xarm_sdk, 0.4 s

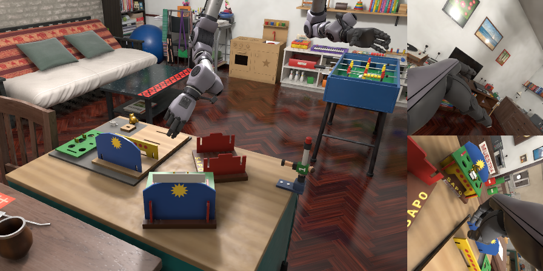R 412 -557 923, -23 -42 -88, 89 -46 -1, 17, tips 15 31 125, 22 63 125, 5 63 126, -11 40 66, -27 38 59. L 431 186 1213, 83 -52 -18, -55 -81 -21, 96, tips 15 12 123, 26 -105 124, 5 -106 125, -16 -106 122, -40 -102 103. Base. Camera 1418 -762 1443, -85 27 -46, 29 96 2
right.set_servo_cartesian([412.5, -557.0, 923.0, -179.5, 28.7, 62.9])
right.set_gripper_position(148)
right.move_thumb(14.7, 31.1, 124.8)
right.move_index(21.9, 62.7, 125.3)
right.move_middle(5.0, 63.0, 125.6)
right.move_ring(-11.3, 40.4, 65.9)
right.move_little(-27.1, 37.9, 59.1)
left.set_servo_cartesian([430.8, 185.8, 1212.9, -131.0, -73.9, -82.2])
left.set_gripper_position(850)
left.move_thumb(15.0, 12.0, 123.1)
left.move_index(25.9, -105.4, 124.4)
left.move_middle(5.0, -106.2, 125.3)
left.move_ring(-16.1, -106.4, 121.7)
left.move_little(-39.7, -102.0, 103.2)
base.move(0.0, 0.0, 0.0)

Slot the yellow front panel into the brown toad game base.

right.set_servo_cartesian([352.9, -631.9, 914.1, -179.8, 28.9, 50.9])
right.move_thumb(14.6, 31.1, 124.8)
right.move_middle(5.0, 62.7, 125.6)
right.move_ring(-11.4, 40.2, 65.4)
right.move_little(-27.4, 37.8, 59.2)
left.set_servo_cartesian([431.1, 185.8, 1212.9, -130.9, -73.9, -82.2])
left.move_thumb(15.0, 11.9, 123.1)
base.move(0.1, 0.0, 0.0)
